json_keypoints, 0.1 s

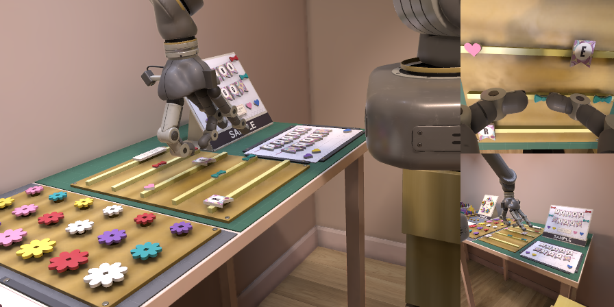R 480 -115 62, -2 -4 -100, -34 -94 5, 20, tips 0 -23 158, 30 125 157, 0 21 161, -30 119 162. Camera 151 700 321, 29 -91 -30, -96 -28 -9
{"arm": {"points": [481.4, -109.2, 182.3, 486.4, -95.6, 61.4, 472.7, -133.5, 63.3], "thumb": [0.0, -23.0, 157.8], "index": [30.3, 124.9, 156.7], "middle": [0.0, 20.6, 160.6], "ring": [-30.3, 118.7, 162.2]}}

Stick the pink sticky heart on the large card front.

{"arm": {"points": [517.6, -78.1, 178.1, 523.8, -62.3, 57.6, 510.2, -100.0, 58.7], "thumb": [0.0, -23.2, 158.3], "index": [30.3, 124.9, 156.6], "middle": [0.0, 20.5, 160.6], "ring": [-30.3, 124.3, 156.6]}}
